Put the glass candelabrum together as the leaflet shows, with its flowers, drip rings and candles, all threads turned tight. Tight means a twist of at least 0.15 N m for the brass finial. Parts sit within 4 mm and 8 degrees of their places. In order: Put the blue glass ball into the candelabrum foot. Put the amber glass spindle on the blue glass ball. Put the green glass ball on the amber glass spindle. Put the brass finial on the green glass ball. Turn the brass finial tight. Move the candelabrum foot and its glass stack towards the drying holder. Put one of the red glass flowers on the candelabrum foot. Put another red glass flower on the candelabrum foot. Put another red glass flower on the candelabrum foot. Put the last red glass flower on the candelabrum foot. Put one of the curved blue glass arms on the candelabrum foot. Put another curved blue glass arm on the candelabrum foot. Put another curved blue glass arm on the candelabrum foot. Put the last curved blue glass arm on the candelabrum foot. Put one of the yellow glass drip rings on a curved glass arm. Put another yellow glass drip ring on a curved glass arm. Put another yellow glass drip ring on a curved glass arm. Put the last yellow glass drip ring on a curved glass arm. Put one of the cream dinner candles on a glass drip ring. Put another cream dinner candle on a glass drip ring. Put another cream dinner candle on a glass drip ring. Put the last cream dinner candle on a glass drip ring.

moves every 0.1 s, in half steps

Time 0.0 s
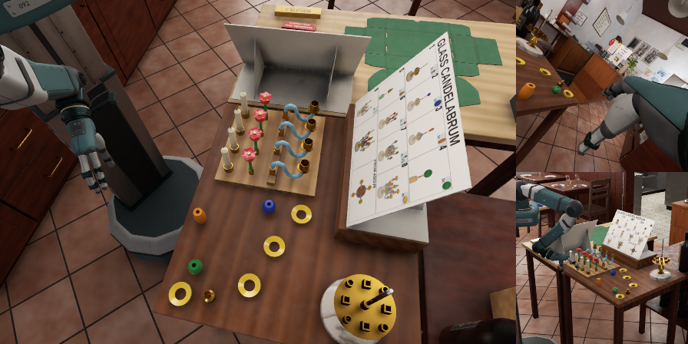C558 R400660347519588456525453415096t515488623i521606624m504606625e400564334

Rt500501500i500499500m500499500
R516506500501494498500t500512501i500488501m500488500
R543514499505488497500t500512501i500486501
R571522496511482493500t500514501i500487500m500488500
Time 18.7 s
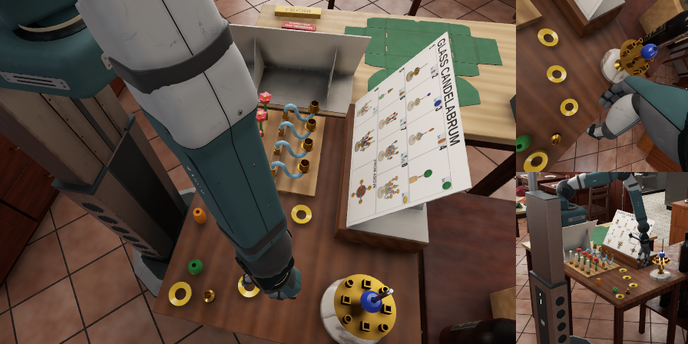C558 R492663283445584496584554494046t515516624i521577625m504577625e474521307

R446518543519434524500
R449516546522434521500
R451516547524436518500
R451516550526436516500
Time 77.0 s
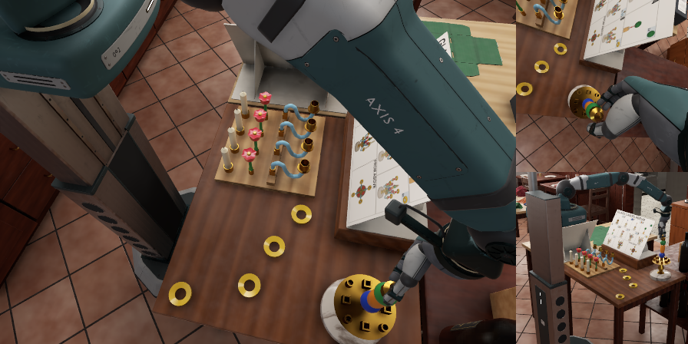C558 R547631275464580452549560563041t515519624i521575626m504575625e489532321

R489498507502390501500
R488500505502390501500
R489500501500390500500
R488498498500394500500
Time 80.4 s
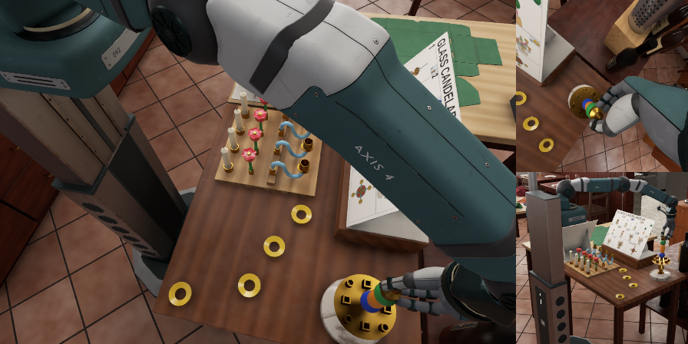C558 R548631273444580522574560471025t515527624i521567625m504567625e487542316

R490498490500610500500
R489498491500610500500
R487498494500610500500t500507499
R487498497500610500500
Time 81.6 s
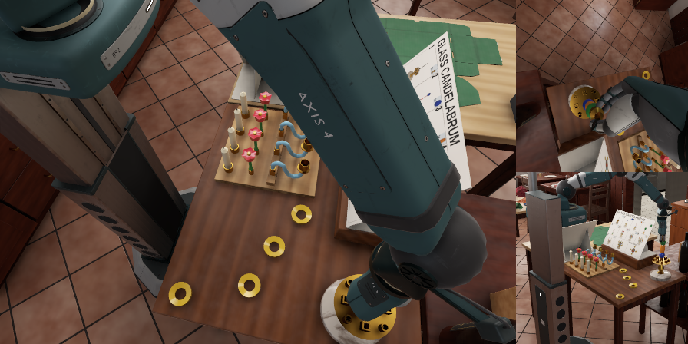C558 R545631273558580517424560476025t514527624i521567625m504567625e482517317

R501498514502596501500
R503500513502582501500
R504500508500562500500
R503498505500542500500t501505499i500495499m500498499
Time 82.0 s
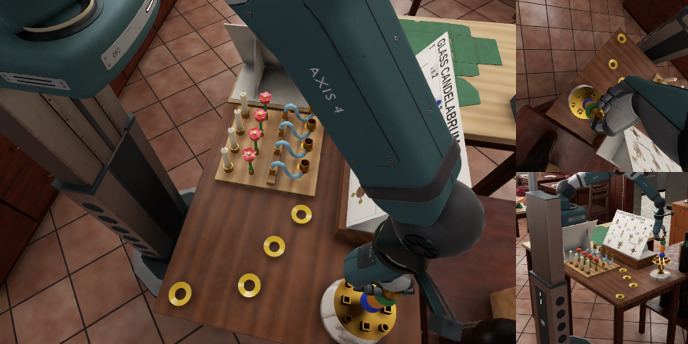C558 R545631274557580481424560525025t515527624i521568625m504567625e483515320

R502498504500520500500t500502500i500498500m500499500
R503500503500506500500t500499500i500501500m500501500
Rt500497500i500503500m500503500
R502500501t500495500i500505500m500506500
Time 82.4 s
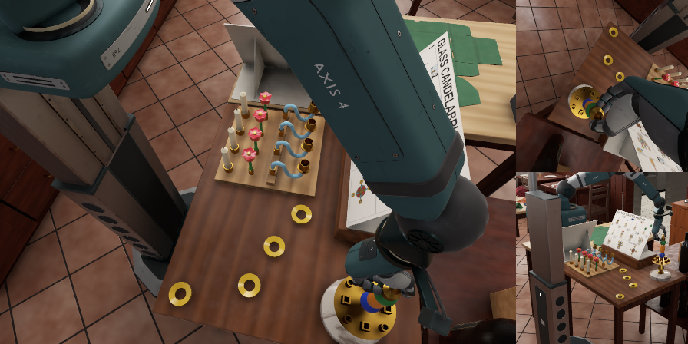C558 R545631275555580476427560532029t514525624i522570625m504569625e484516321

Rt500494500i499506500m500506500
Ri499505500
R500500497i500502500
hold
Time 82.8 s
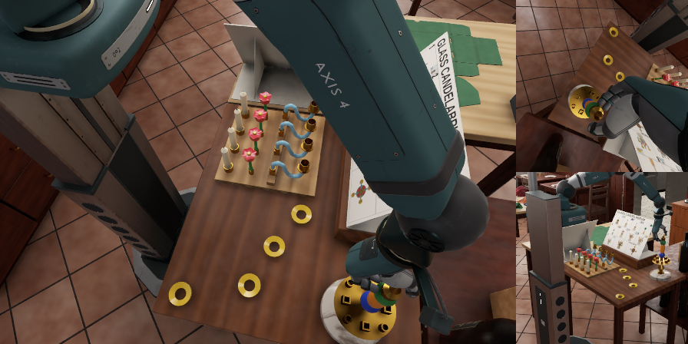C558 R546631275555580476427560532040t514520624i521576625m504574625e484516321

Rt501499500i500499500
hold
hold
R497500497500480500500
R497500495500456500500
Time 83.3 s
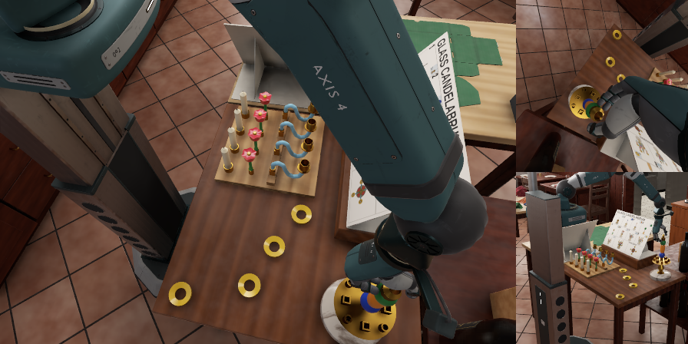C558 R545631274557580482424560524040t515519624i521575625m504574625e483516321

R499498492500434500500
R500498490500418500500
R500500487500404500500
R503500490500394500500
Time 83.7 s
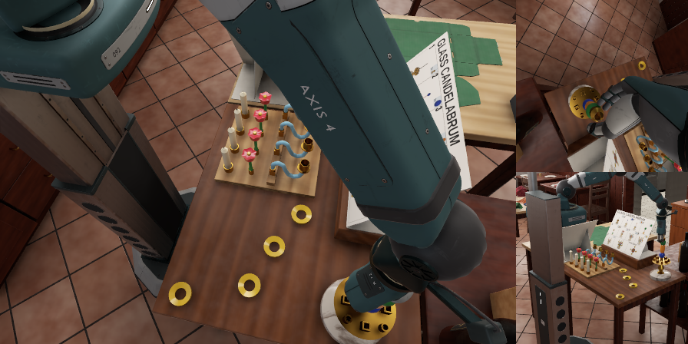C558 R545631273557580520425560474040t515519624i521575625m504574625e482517318

R506500489500388500500
R509500489500388500500
R509500492500390500500
R512500495500390500500
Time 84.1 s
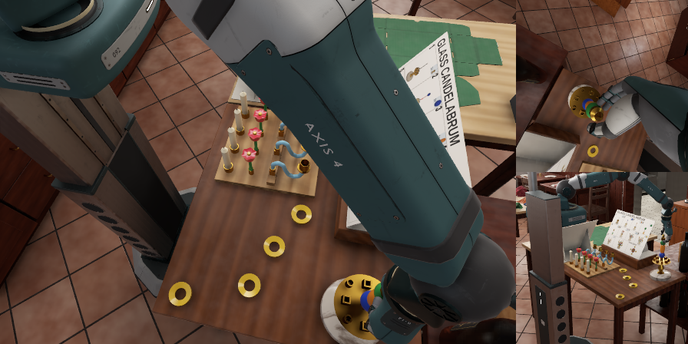C558 R546631273523580556468560427040t515519624i521575625m504574625e482523315

R513500497498390499500
R513500500498390499500
R513500503500390500500
R512500505500388500500
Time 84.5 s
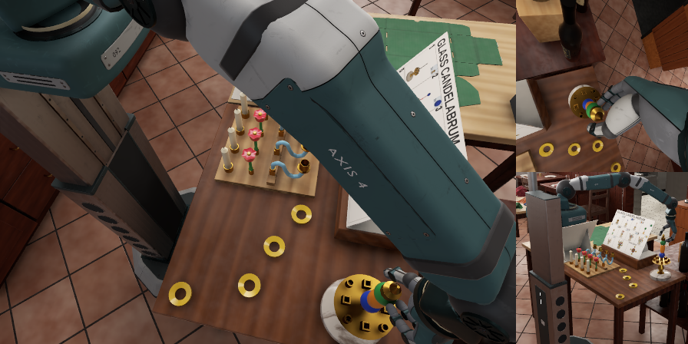C558 R547631273475580555533560427040t515519624i521575625m504574625e484533314

R511500506500390500500
R509500508500390500500
R507500511500390500500
R504500514500390500500
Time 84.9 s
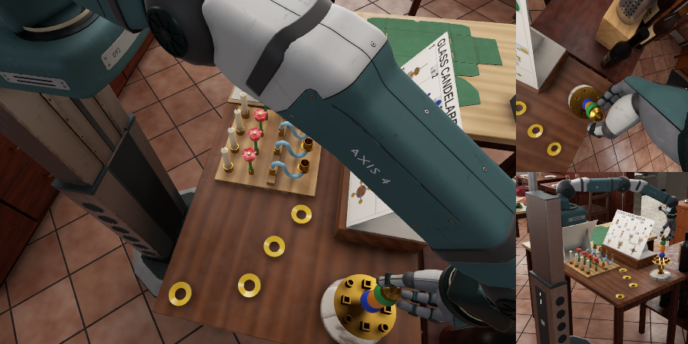C558 R548631274443580519576560475040t515519624i521575625m504574625e487541316

R503500513500390500500
R500500513500390500500
R497498513500390500500
R495498512500388500500
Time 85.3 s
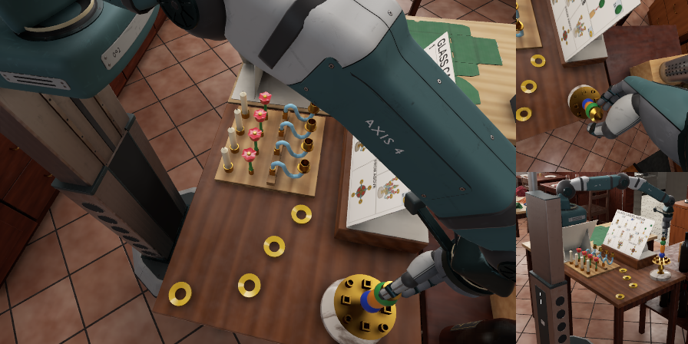C558 R548631274448580471570560538040t515519624i521575625m504574625e489537320

R491500511500388500500
R488500508500390500500
R489498507500390500500
R489498504502390501500
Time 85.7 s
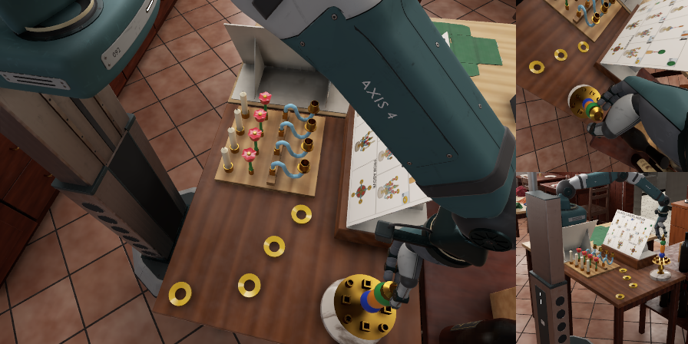C558 R547631275486580441519560577040t515519624i521575625m504574625e489527323

R487500503502390501500
R487500500500394500500
R488500498500404500500
R491500495500420500500
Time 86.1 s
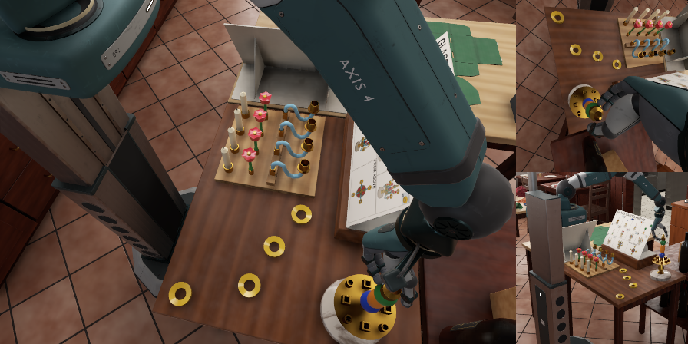C558 R546631275530580447461560570040t515519624i521575625m504574625e486519323

R494500495500440500500
R497500497500460500500t500505500i500494500m500494500
R498498499500480500500t500501500i500499500m500499500
Rt500506499i500496499m500498499
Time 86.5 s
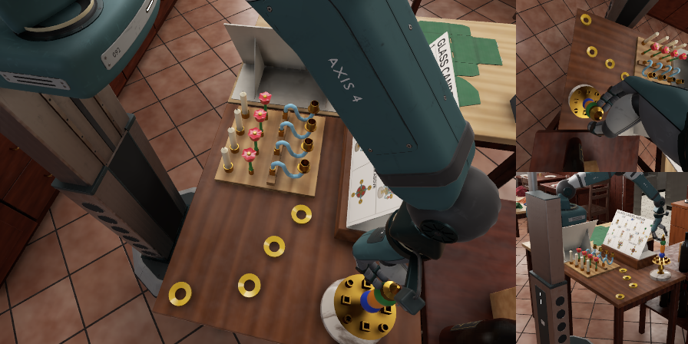C558 R546631275542580456445561557035t515522624i521572625m504572625e485517322

Rt500504500i500495500m500495500
Ri500496500m500496500
Ri500502500m500496500
Rt500503500m500496500
hold
Rt500504500m500501500
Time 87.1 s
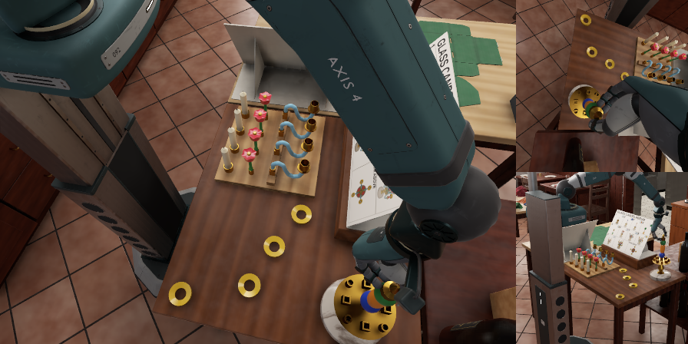C558 R546631275542580456445561557028t516527624i521572625m504567626e485517322

Ri500497500m500499499
Rt500509498i500493499m501496499
R498502499t501513496i500490498m501494498
R498502499500504500500t500508498i500495499m500495499
R500500500500520500500t501510497
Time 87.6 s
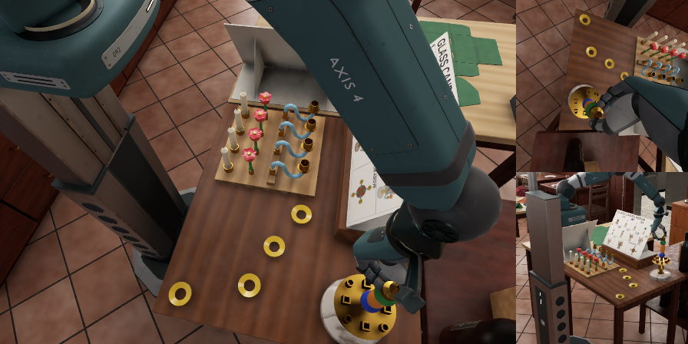C558 R546631275540580455446560559024t515528624i521568625m504567625e485517322

R504500501500540500500t501512497i500495499
R507500504500564500500t502513496i500494499m501494498
R509500502500584500500
R512502502500598500500t502514496i499493498m501492497
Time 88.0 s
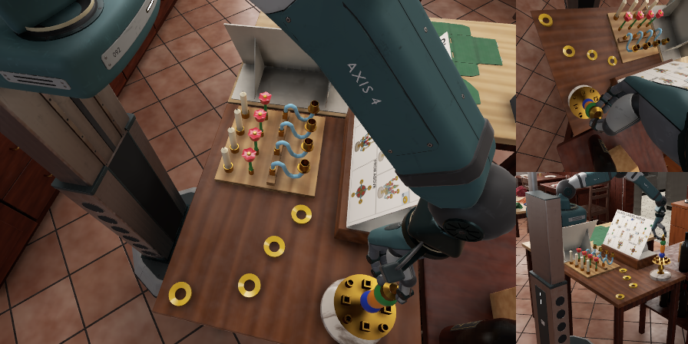C558 R547631275512580442483560578024t515528624i522568625m504567625e487520323

R511502499498606499500m501492498
R511500496498608499500
R509500495498610499500
R509502492498610499500
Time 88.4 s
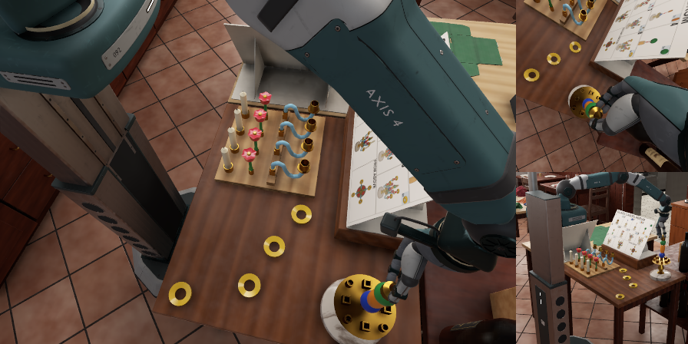C558 R547631275466580450545560566024t516528624i521567624m504566625e489529322

R508502491498610499500
R506500489500608500500
R503500490500608500500
R502500488500610500500
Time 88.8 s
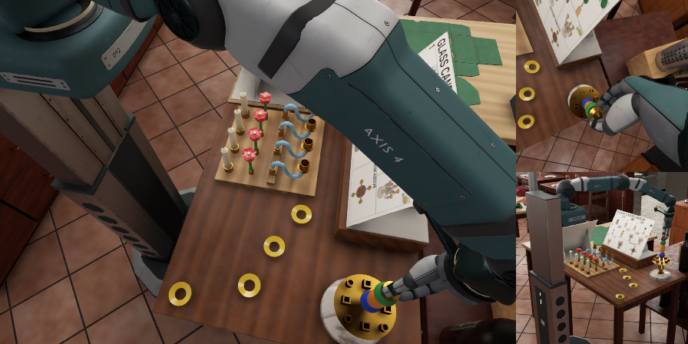C558 R548631274441580491579560513024t516528624i521567624m504566626e489539319

R499500489500610500500
R498500490500608500500
R495500491500608500500
R494500492500610500500
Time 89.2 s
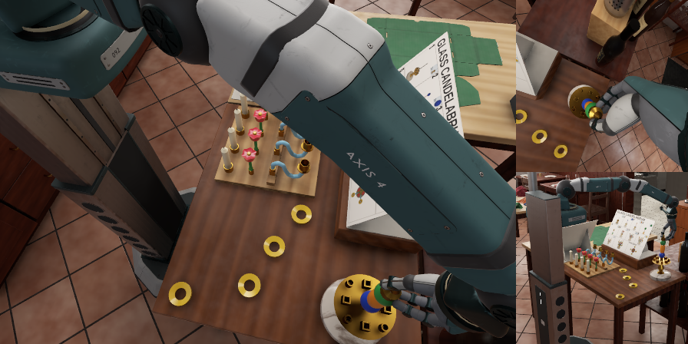C558 R547631273453580537563560451024t515528624i521567624m504566626e486541316

R491500495500610500500
R490500497502610501500
R488500498502610501500
R489502501502610501500t505515496i500495499m500492497
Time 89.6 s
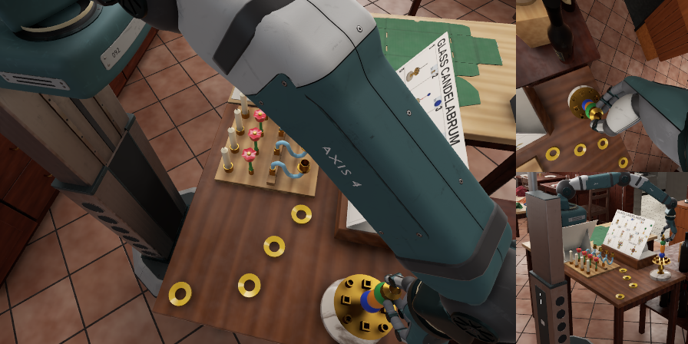C558 R547631273495580560508560420024t513527624i521566624m504567626e483531314

R488502505502608501500
R486502507502608501500
R490502510502610501500t505515496i499494499m500492498
R493500512502610501500
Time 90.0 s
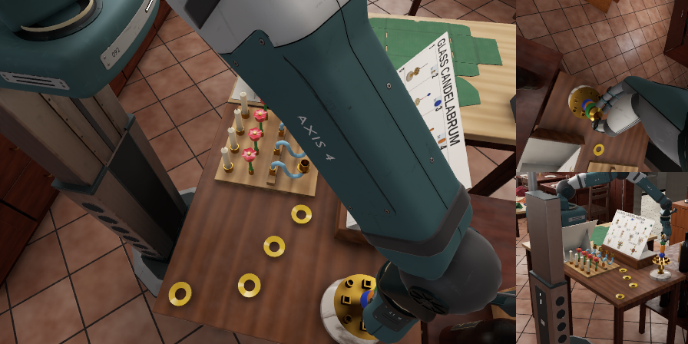C558 R545631273540580545448560440021t510529623i522566625m503565625e481521315

R495500509502608501500
R498502509502596501500i499492498m501495499
R501502508502582501500
R503502505502560501500
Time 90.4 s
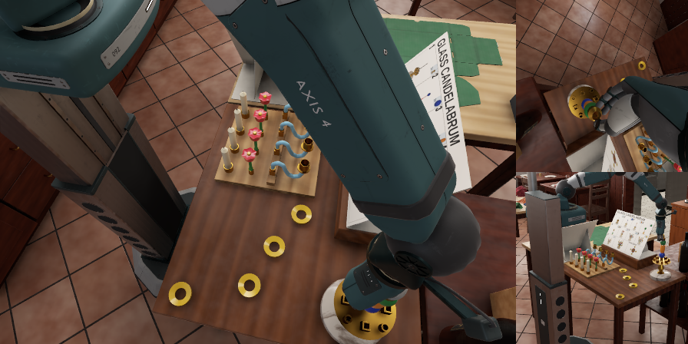C558 R545631275559580511422560485017t508532622i521566624m504562625e482516318

R504502501500542500500t508508499i499494499m500499500
R505502497500522500500t503502500i500498500m500499500
Rt501498500i500502500m500501500
Rt501495500i500504500m500503500
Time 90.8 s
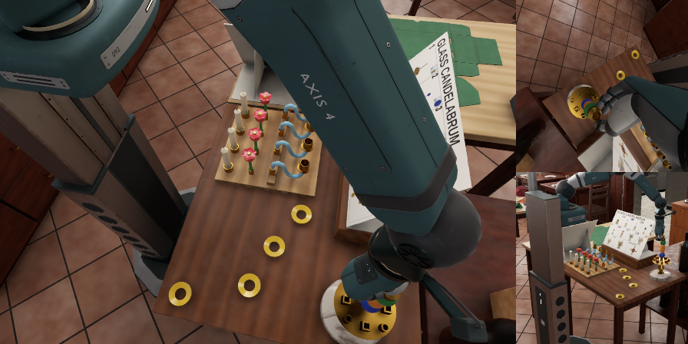C558 R545631274560580503420560496020t506531622i521567625m504564625e482516319

Rt502494501i500506500m500505500
R503502497t506489501i500510500m500511500
Rt508489502i500507501m500511500
R500500503t506494501i500502500m500507500
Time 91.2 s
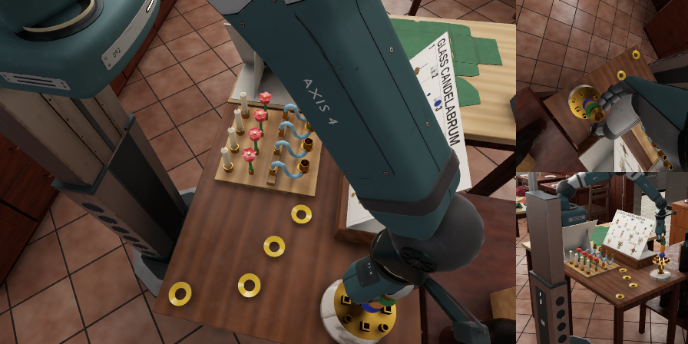C558 R545631274560580503420560496042t513519624i521576625m504576625e482516319

Ri500499500m500501500
hold
hold
R500500497500482500500
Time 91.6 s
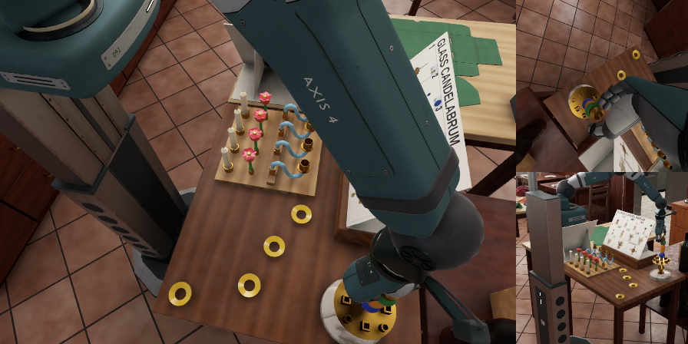C558 R546631274560580504420560495041t514519624i521575625m504575625e482516319

R501500496500460500500
R502502491500440500500t501500500
R503500490500424500500
R505500491500410500500
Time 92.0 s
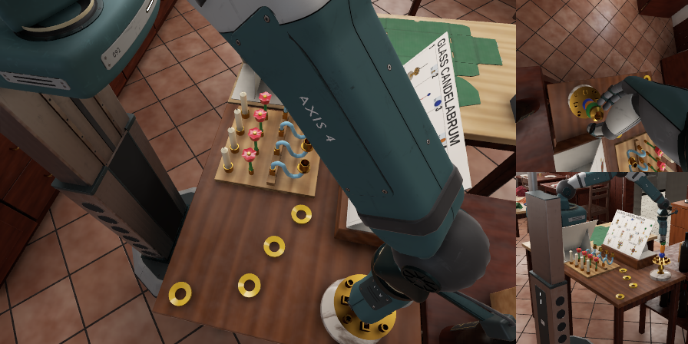C558 R546631273551580532432560458041t515519624i521575625m504575625e482518317

R508500491500402500500
R509500492500398500500
R511500493500396500500
R511500496498396499500
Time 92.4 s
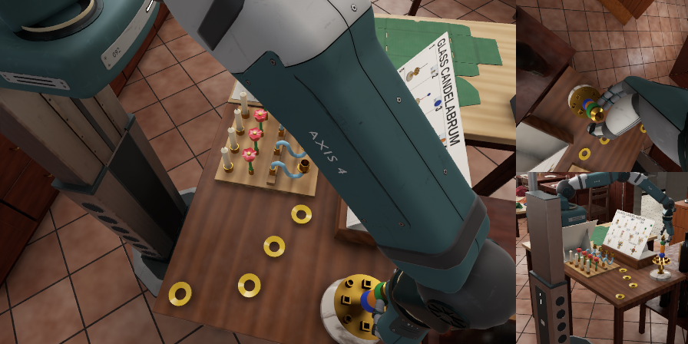C558 R546632273515580559480560423041t515519624i521575625m504575625e482525314

R511500499498396499500
R511500499500396500500
R512500502500396500500
R512500505500396500500
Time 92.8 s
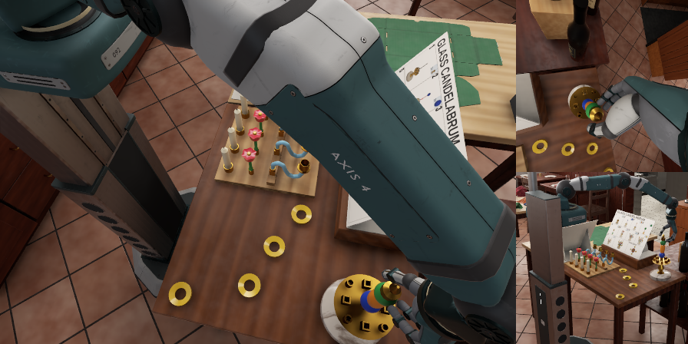C558 R547631273470580552540560431041t515519624i521575625m504575625e484535314

R511500509500396500500
R508500512500396500500
R505500512500396500500
R504500511500398500500
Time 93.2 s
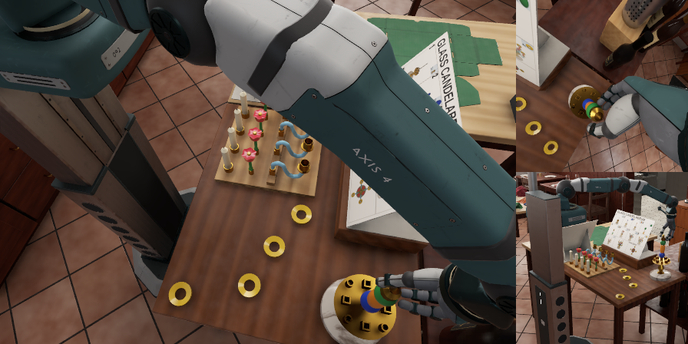C558 R548631274442580516577560479041t515519624i521575625m504575625e487542317

R502500510500402500500
R500500510500414500500
R498500509500428500500
R498500506500446500500
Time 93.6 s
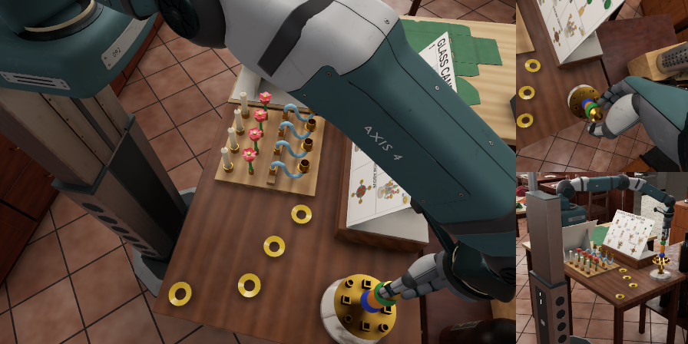C558 R548632274443580480575560526041t515519624i521575625m504575625e489539319

R499500504500464500500t500504500i500496500m500496500
R499498502500482500500
Rt500504500i500496500m500496500
Rt500504500i500496500m500496500
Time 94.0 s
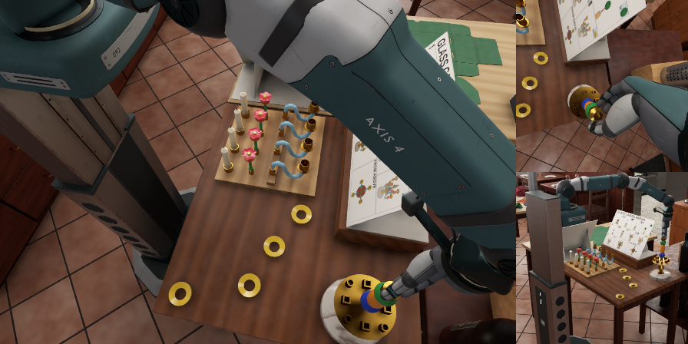C558 R548631274446580473572560535033t515523624i521571625m504571625e489537320

Ri500496500m500496500
Rt500503500i500501500m500496500
Rt500503500m500496500
Rt500504500m500496500
Rt500499500m500495500
hold
Rm500494500
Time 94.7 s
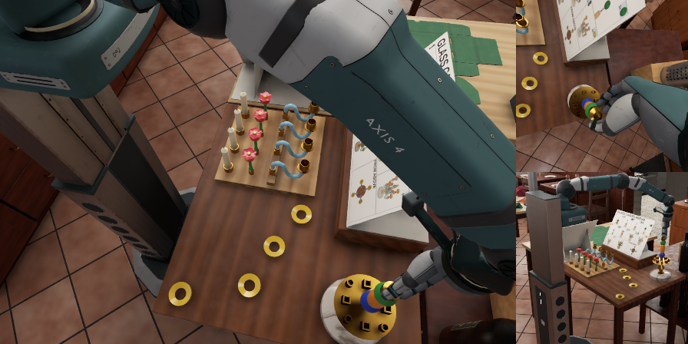C558 R548631274446580473572560535028t515524624i521571625m504564626e489537320

Rm501494499
Rm501493499
Rm501492499
hold
Rm500491498
Rm500490498
hold
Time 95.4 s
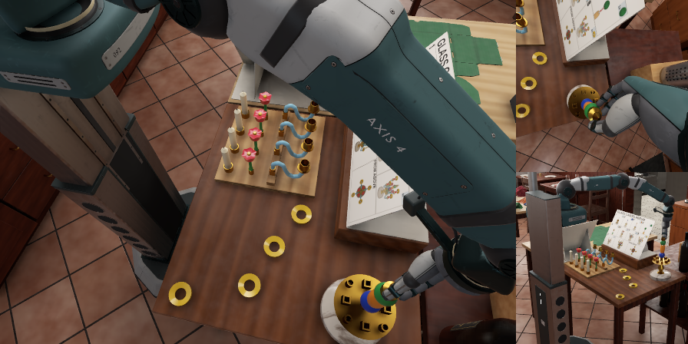C558 R548631274447580473572560535027t515524624i521571625m503561628e489537320

Rm501490497
Rt500511498i499494499m501492496
Rt501522494i499488497m502488494
Rt502529490i499483495m502485492
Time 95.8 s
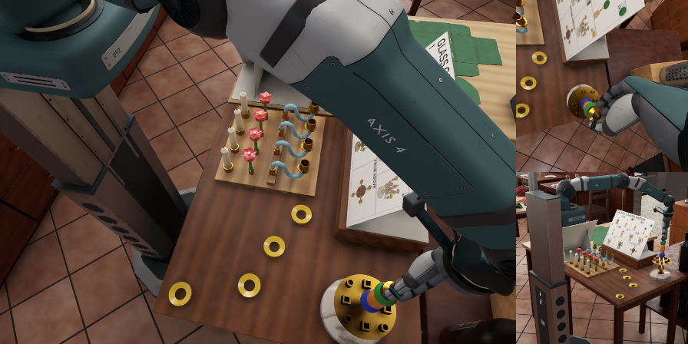C558 R548631274447580473572560535022t516527624i521566624m503561628e489537320

R494502501502504501500i500487496
R496502502502516501500t502527491i500486496m501483492
R496502502502532501500
R496502499503546503500i499487496
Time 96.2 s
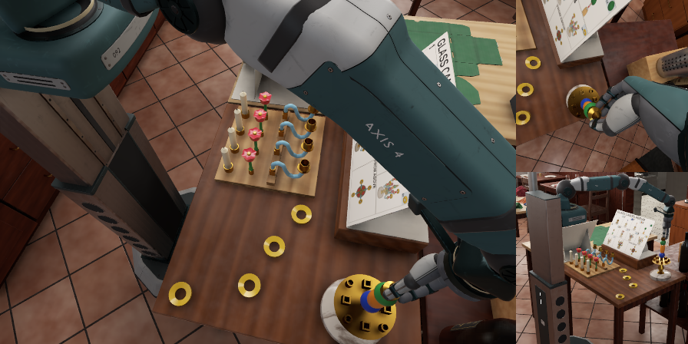C558 R548631274443580482577559523020t514527624i521564624m503560627e489538319

R497502497503556503500
R495502496502560501500t505528490i499489497
R493502496502560501500
R493504496503562503500i500492498m502484493
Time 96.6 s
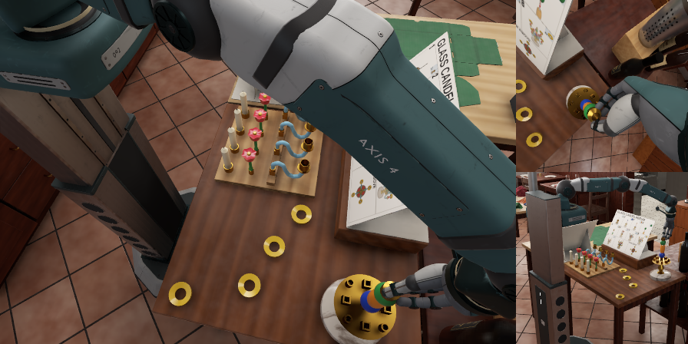C558 R549631273441581507580559489020t511526624i521562624m503561627e488541318

R493504496503562503500
R490504500503560503500t511529490
R492504501503556503500
R495504503503544503500t511527490i498490497m500489495
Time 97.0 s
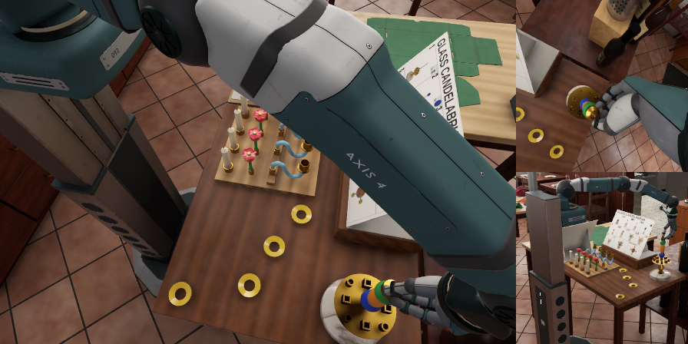C558 R547631272450581531569559458009t512532623i522564624m505548623e486541316

R498506506503530503500i498487495m500496498
R501506508502516501500t511523491m500500501
R501506508502506501500t507525491i499485495m500493498
hold
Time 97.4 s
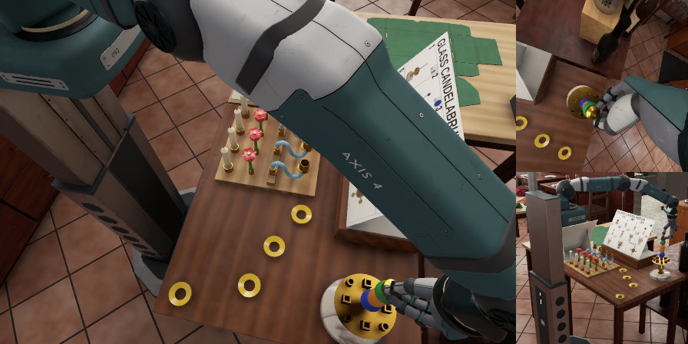C558 R547631272453581536564559451005t510534622i520564624m504545622e486539315

Rt507522492i500487496
Rt507516495i500490498m501499500
Rt507510498i500494499m501500500
Rt507506499i500497500m500501501
